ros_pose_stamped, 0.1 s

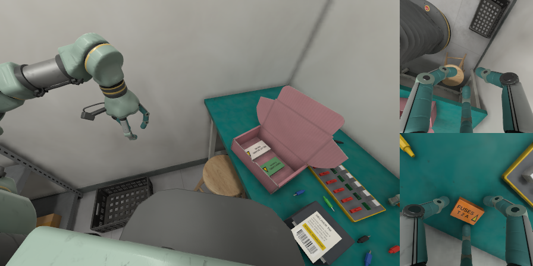R 358 -674 815, 0 0 -100, 86 52 0, 74, tips 0 -45 147, 39 22 147, -39 22 147. L 408 282 989, 0 0 -100, 20 98 0, 41, tips 0 29 146, 25 -14 146, -24 -14 146. Base. Head 9 49. Camera 101 10 1373, 64 10 -76, 15 -99 0
right_pose: {position: {x: 0.3580, y: -0.6738, z: 0.8153}, orientation: {x: -0.491, y: -0.871, z: -0.001, w: 0.001}}
right_gripper: {position: 0.0736}
right_thumb: {thumb_x: 0.0000, thumb_y: -0.0449, thumb_z: 0.1465}
right_index: {index_x: 0.0390, index_y: 0.0224, index_z: 0.1469}
right_middle: {middle_x: -0.0386, middle_y: 0.0224, middle_z: 0.1469}
left_pose: {position: {x: 0.4083, y: 0.2823, z: 0.9889}, orientation: {x: -0.098, y: -0.995, z: 0.000, w: 0.000}}
left_gripper: {position: 0.0412}
left_thumb: {thumb_x: 0.0000, thumb_y: 0.0288, thumb_z: 0.1464}
left_index: {index_x: 0.0249, index_y: -0.0145, index_z: 0.1464}
left_middle: {middle_x: -0.0244, middle_y: -0.0140, middle_z: 0.1465}
base: {forward: 0.0000, left: 0.0000, turn_left: 0.000}
head: {pan: 0.151, tilt: 0.862}

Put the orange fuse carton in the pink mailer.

right_pose: {position: {x: 0.3579, y: -0.6739, z: 0.8142}, orientation: {x: -0.491, y: -0.871, z: -0.002, w: 0.000}}
right_gripper: {position: 0.0739}
right_thumb: {thumb_x: 0.0000, thumb_y: -0.0450, thumb_z: 0.1465}
right_index: {index_x: 0.0391, index_y: 0.0223, index_z: 0.1469}
right_middle: {middle_x: -0.0388, middle_y: 0.0224, middle_z: 0.1469}
left_pose: {position: {x: 0.4082, y: 0.2824, z: 0.9890}, orientation: {x: -0.098, y: -0.995, z: 0.000, w: 0.000}}
left_gripper: {position: 0.0417}
left_thumb: {thumb_x: 0.0000, thumb_y: 0.0291, thumb_z: 0.1465}
left_index: {index_x: 0.0251, index_y: -0.0147, index_z: 0.1465}
left_middle: {middle_x: -0.0247, middle_y: -0.0141, middle_z: 0.1464}
